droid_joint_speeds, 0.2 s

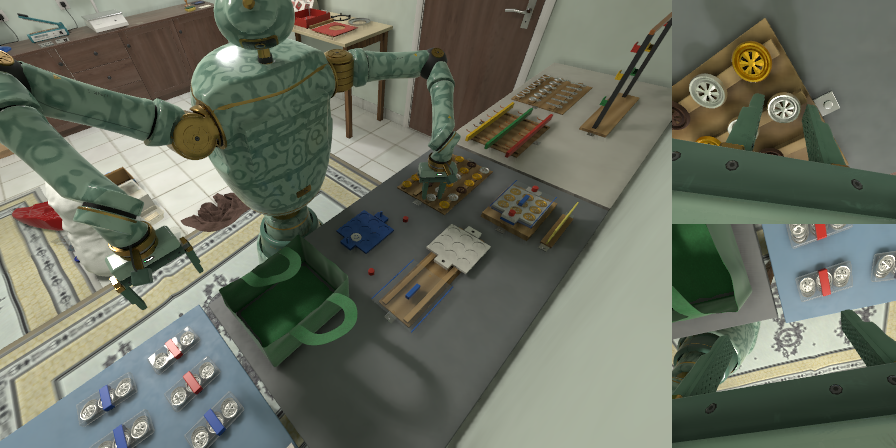R joints 22 132 -30 127 138 -67 30, 310 -456 215, 0 0 -100, 0 -100 0, 110. L joints 95 64 -112 112 101 -79 28, 429 327 22, 0 0 -100, -70 -71 0, 41. Torso joints 291. Base. Camera 811 -423 741, -53 44 -73, 68 73 -6

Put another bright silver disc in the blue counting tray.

[0.00, 0.00, 0.00, 0.00, 0.00, 0.00, 0.00, 0.00, 0.00, -0.02, 0.00, -0.03, 0.06, -0.01, -0.03, 0.72, 0.000, 0.000, 0.000, 0.00]
